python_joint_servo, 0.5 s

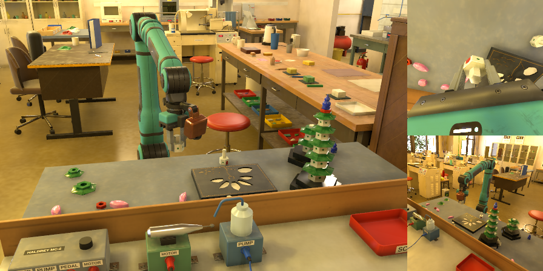R joints -16 -10 117 -1 73 -23, 526 135 133, 0 -1 -100, -64 77 -1, 42. Camera 1660 185 619, -93 3 -37, 4 100 0
arm.servo_j([-0.288, -0.169, 2.034, -0.010, 1.276, -0.398])
arm.gripper.move(0.042)

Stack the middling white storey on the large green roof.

arm.servo_j([-0.626, -0.121, 1.949, -0.003, 1.313, 0.337])
arm.gripper.move(0.030)
